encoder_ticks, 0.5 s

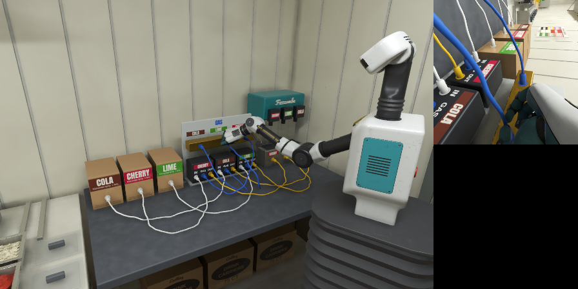R joints 51 10 64 29 -60 -87, 746 -297 211, 67 -35 -65, 46 89 -1, 0, tips 18 36 105, 19 56 106, 7 44 68, -10 41 61, -22 39 55. Torso joints 392. Base. Camera -40 924 753, 53 -77 -35, -82 -57 0
2624,2160,2776,2375,1371,1061,0,18,36,105,19,56,106,7,44,68,-10,41,61,-22,39,55,392,0,0,2048

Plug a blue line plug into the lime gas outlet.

2624,2160,2783,2375,1366,1065,13,18,27,106,18,66,107,7,43,73,-10,40,66,-21,39,59,392,0,0,2048
